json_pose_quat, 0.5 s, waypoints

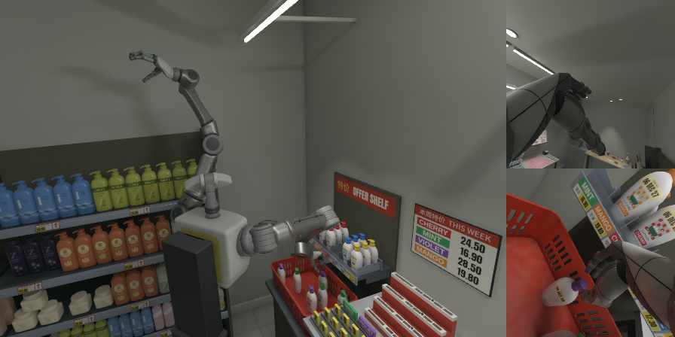R 660 -281 818, 12 -30 -94, 97 -17 18, 35, tips 14 25 134, 26 76 135, 7 76 136, -11 44 71. L 60 357 2043, -63 76 -17, 57 29 -77, 104, tips 9 10 133, 25 -112 135, 6 -113 135, -11 -113 131. Base. Camera -729 -760 1855, 81 54 -25, 54 -84 -7
{"right": {"position": [0.660, -0.281, 0.818], "rotation": [0.158, 0.764, 0.623, -0.050], "gripper": 0.035, "thumb": [0.014, 0.025, 0.134], "index": [0.026, 0.076, 0.135], "middle": [0.007, 0.076, 0.136], "ring": [-0.011, 0.044, 0.071]}, "left": {"position": [0.060, 0.357, 2.043], "rotation": [0.643, -0.594, -0.484, 0.003], "gripper": 0.104, "thumb": [0.009, 0.010, 0.133], "index": [0.025, -0.112, 0.135], "middle": [0.006, -0.113, 0.135], "ring": [-0.011, -0.113, 0.131]}, "base": [0.000, 0.000, 0.000]}

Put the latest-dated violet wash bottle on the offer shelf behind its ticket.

{"right": {"position": [0.668, -0.289, 0.788], "rotation": [0.162, 0.754, 0.635, -0.053], "thumb": [0.015, 0.025, 0.134], "index": [0.026, 0.077, 0.135], "middle": [0.007, 0.075, 0.136], "ring": [-0.011, 0.044, 0.070]}}
